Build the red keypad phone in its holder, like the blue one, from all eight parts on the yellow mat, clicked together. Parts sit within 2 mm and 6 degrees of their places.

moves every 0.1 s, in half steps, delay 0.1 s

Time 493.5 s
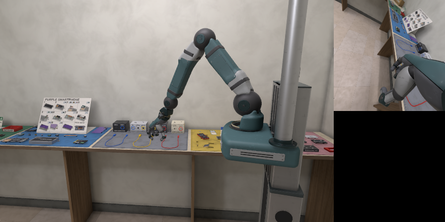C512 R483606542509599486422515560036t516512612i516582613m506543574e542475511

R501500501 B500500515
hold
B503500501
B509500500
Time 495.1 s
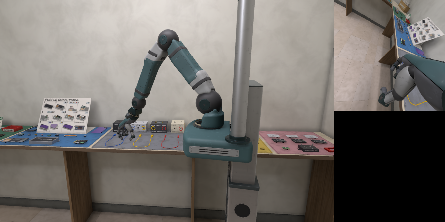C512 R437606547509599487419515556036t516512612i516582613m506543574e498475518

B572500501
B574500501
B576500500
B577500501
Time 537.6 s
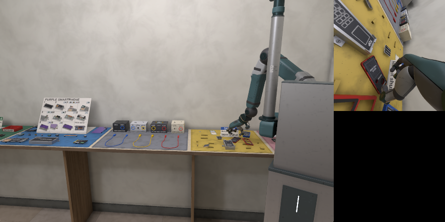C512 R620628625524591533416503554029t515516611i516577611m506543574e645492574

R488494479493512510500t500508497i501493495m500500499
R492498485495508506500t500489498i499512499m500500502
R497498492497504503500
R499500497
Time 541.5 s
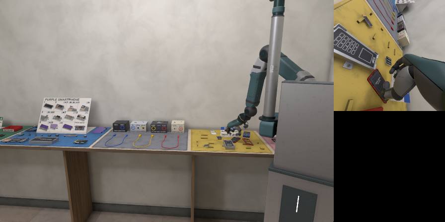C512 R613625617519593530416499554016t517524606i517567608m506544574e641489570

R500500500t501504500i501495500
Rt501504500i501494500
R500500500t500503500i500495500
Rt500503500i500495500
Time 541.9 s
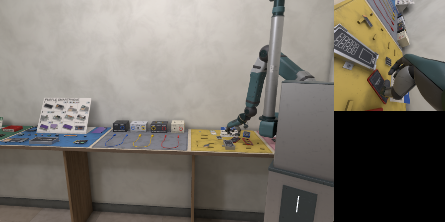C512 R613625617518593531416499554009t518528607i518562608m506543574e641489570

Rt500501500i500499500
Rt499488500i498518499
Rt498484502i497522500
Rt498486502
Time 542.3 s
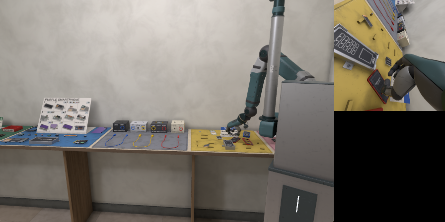C512 R613625617518593531416499554008t518529607i518561608m506543574e641489570

Rt499492501i499508501
hold
hold
hold
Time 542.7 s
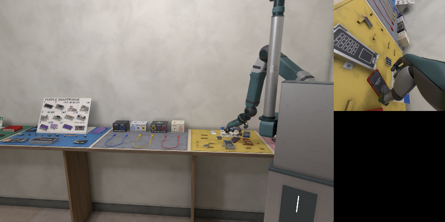C512 R613625617518593531416499554032t516515608i516579609m506543574e641489570

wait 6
R512504512500504500500
R521508525499506497500
R522510528499506497500
R517508521500506500500
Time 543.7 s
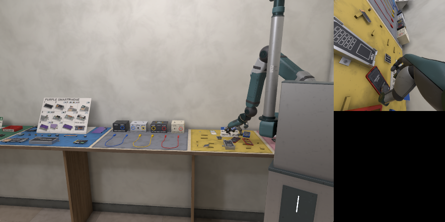C512 R615626619520593530417500556032t516515608i516579609m506543574e642490571

R511504510500504500500
hold
R502500501
hold
hold
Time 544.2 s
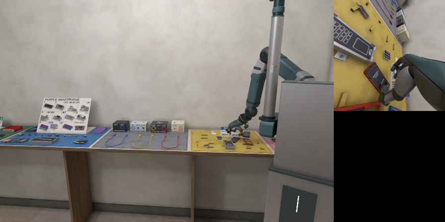C512 R618627622521593529418500558032t516515608i516579609m506543574e644491573

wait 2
R502520501
R502538501500502500500
R502544501499502502500
R500536500
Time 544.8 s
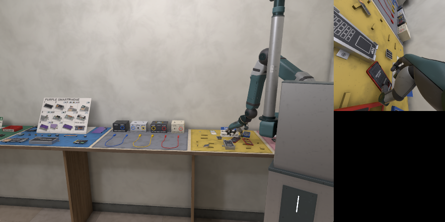C512 R618631622521593529418500558032t516515608i516579609m506543574e643495575

R501528498
R500520500
R500510500
hold
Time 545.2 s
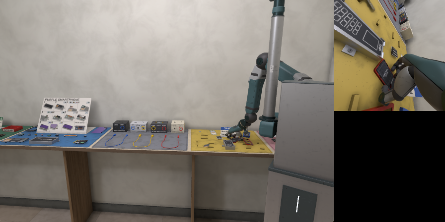C512 R618637622520594529419500558032t516514608i516579609m506543574e641500578

hold
Rt501505499i501495499
hold
hold
Rt500500501i500501500
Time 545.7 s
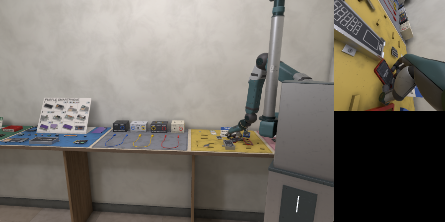C512 R618637622520594529419499559028t516517607i516577608m506543574e641500578

Rt500502500i500498499m500500498
Ri500498500m500500497
Rt501504499i501495499m500500497
Rm500500497
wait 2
R500494500
R500484500
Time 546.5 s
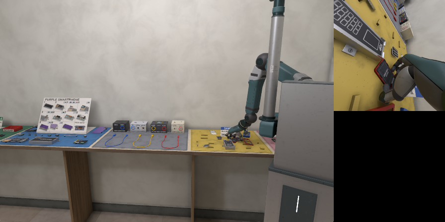C512 R618637622520594529419499558027t516518607i516576607m506544570e641500578

R500472500
R497462497500498500500t500505499i500496499m500500499
R491458491503494499500t500504499i500496499m500500498
R483456483505490498500t500504499i500496499m500500497
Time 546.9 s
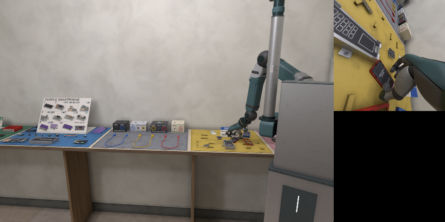C512 R617632622520594529419500558022t516521606i517572607m506544570e642496575

R473464477506484496500t500501500i500496501m500500505
R464472468509478495500t501502501i500497502
R461478464511476494500t501502501i500497502
R474484475508484497500t501503500i501495500
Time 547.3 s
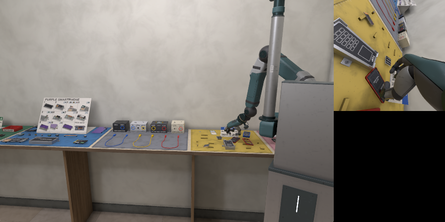C512 R613625618519592534414499551017t516524606i517568607m506543570e641490570

R490494489t501504500i501495500m500500501
Ri501495500
Rt500503500i500495500
R500500500t500503500i500495500
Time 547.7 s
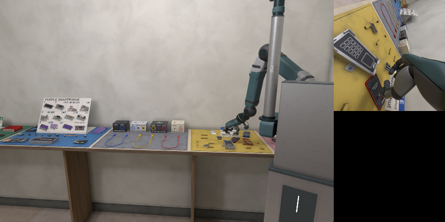C512 R609623615518590540410499543010t518528606i518563608m506543574e639488567

Rt500503500i501495500
Rt500503500i501495500
Rt499490500i498514500
Rt498483502i497522501
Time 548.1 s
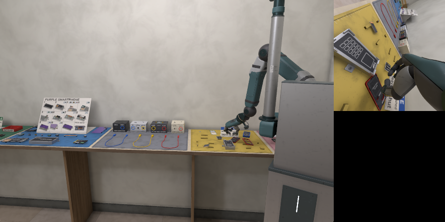C512 R609623615518590540410499543003t518532607i519557608m506543574e639488567

hold
hold
hold
hold
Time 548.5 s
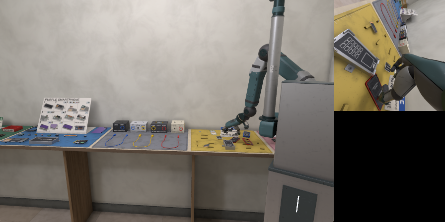C512 R609623615518590540410499543030t516516608i516578609m506543574e639488567

hold
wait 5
R508504506497504501500
R517508515495510502500
R525512523492514503500
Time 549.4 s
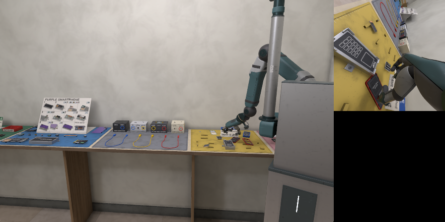C512 R610623615518590539411499545031t516515609i516579609m506543574e640488567

R526514525492516503500
R524514524492516503500
R522512519494514504500
R517508515497510503500
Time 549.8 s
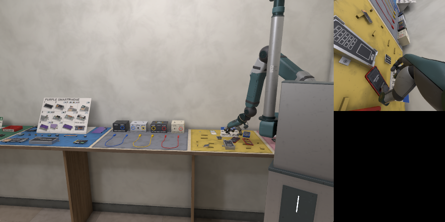C512 R615626620520593531416500554031t516515609i516579609m506543574e642490571

R513504510497508501500
R508502506
hold
hold
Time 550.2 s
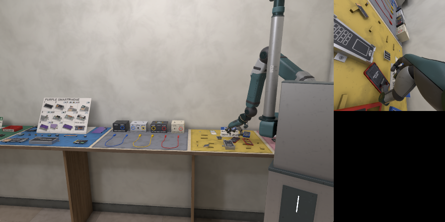C512 R617627622520594529419500558031t516515609i516579609m506543574e643491573

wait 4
R500518500
R500538500
R500544500
R500538500
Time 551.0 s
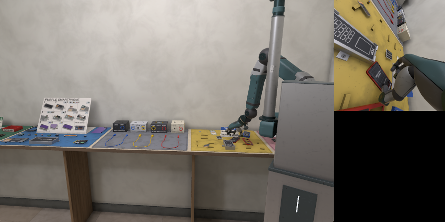C512 R617631622521594529419500558031t516515609i516579609m506543574e642494575

R501528498
R500520500
hold
R500506500500500500500
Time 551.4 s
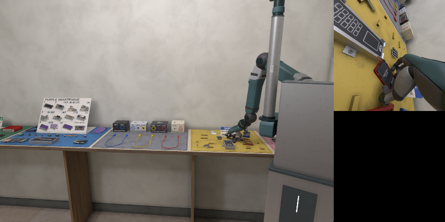C512 R617637622520594529419500558031t516515608i516578609m506543574e641500578

Rt500499500
Ri499502500
Rt501503498i500496499
R501504498t501505498
Rt501505499
Rt500501500
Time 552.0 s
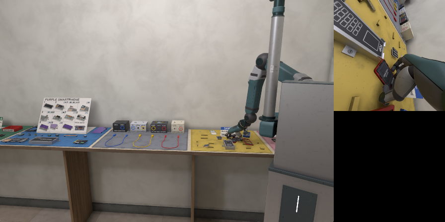C512 R617637622520594529419499558028t516517607i516577608m506543574e641500578

Rt500502500i501495499m500500498
Rm500500497
Rt501503499i501495499m500500497
Rt501504499m500500497
hold
Rm500500498
hold
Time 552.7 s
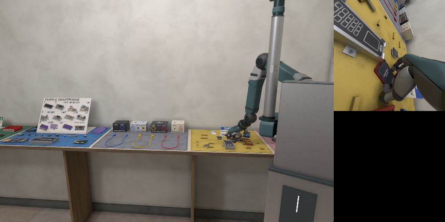C512 R617637622520594529419500558027t516518607i516576607m506544569e640500578

hold
R500494500
R500484500
R501472498
R499462497500498500500t500504499i501494499m500500499
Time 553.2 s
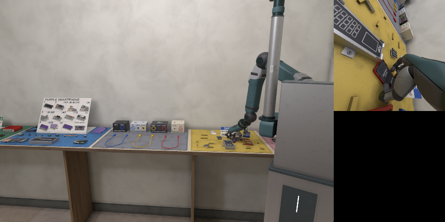C512 R617636622520594529419500558027t517518607i516576608m506543569e641499577

R491458491503494499500
R483458485505490498500t500505499i501493498m500501498
R473462477508484497500t500506499i501492498m500501498
R466470469509480495500
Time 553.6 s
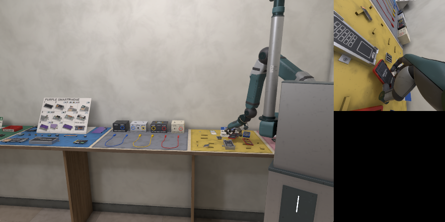C512 R615628620520593531416499555027t516518607i517576608m506544568e642492572

R460476462511476494500t500508498i501491497m500500498
R456476457513472495500
R455476450513470495500t500510497i501490496m500500497
R454476448515470496500
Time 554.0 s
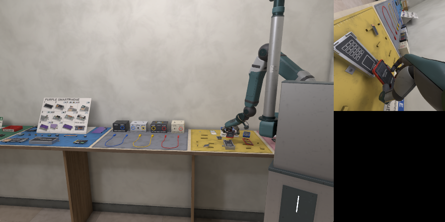C512 R608622613517589542408499540027t516518607i517575608m506544566e639488566

R456484449515470496500
R460492453513472495500
R467500458511478496500
R474508466510482498500
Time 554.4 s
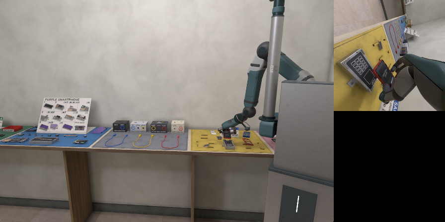C512 R598618603510583555402499518027t516518607i516576608m507544563e634486560

R481514474507486499500
R487516481504492500500
R493510490502496501500
hold
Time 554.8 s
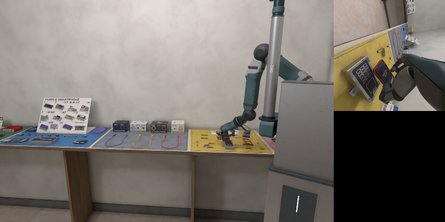C512 R594620599506581559401499510027t516518607i516576608m507544563e630488559

hold
hold
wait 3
R511508490501500503500
R521514483503502503500
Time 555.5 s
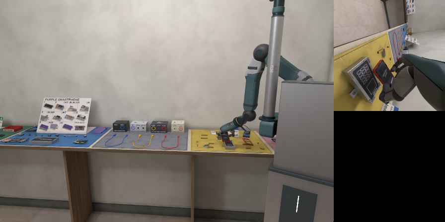C512 R594621598505580559400499510027t516518607i516576608m507544563e629489559

R527518480503502503500
R524518482503502503500
R517520488
R510522493
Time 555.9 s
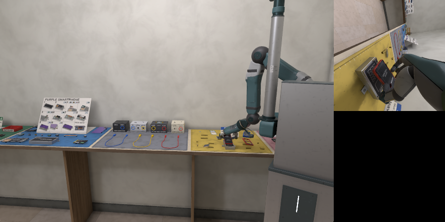C512 R598623595504580560401497511027t516518607i516576608m507544563e627493561

R504522500
R501520503
R500518504t501507498i501493498m500501499
R500514504t501505499i500495500
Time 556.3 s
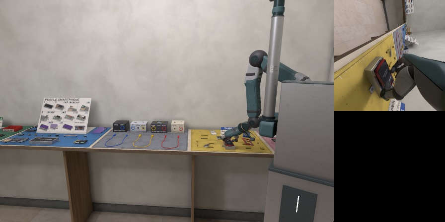C512 R600628594504579561401496511015t516526605i518567605m507544563e625497564

R501510503t501499502i500499503m500499511
R500506500t501499502i500499503
R500500500500500500500t501501502i500498503
hold
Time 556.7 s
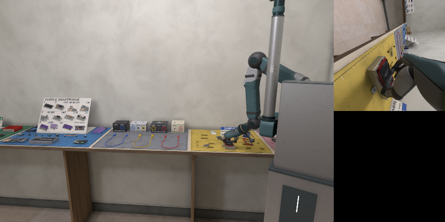C512 R599630595503579561401496511009t516529605i518563605m507543571e625499565

Rt501504501i500497502
Rt501504500i500497501
Rt501504500i500496501
Rt500499500i499504501
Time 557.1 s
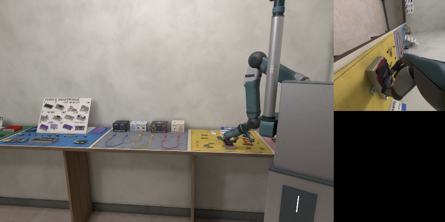C512 R599629595503579561401496511005t517532606i518561607m507544574e625498564

Rt499483501i497521500
Rt496476503i496528503
Rt497476503i496528503
Rt499483500i498520502
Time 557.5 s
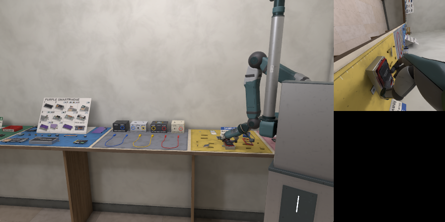C512 R599629595503579561401496511023t515521607i516574607m507544574e625498564

Rt501498500i500501501
Rt501505501i501492501
R500494500i501489501
R500488500t500504500
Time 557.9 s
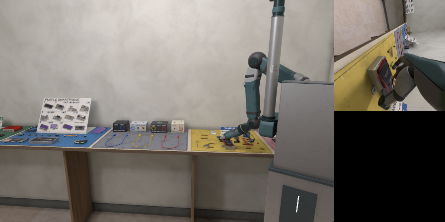C512 R599630595504579561401496511041t515510609i515587610m507544574e625499565

R502480505
R502476510501500498500
R502474519501502498500
R502476523503502497500
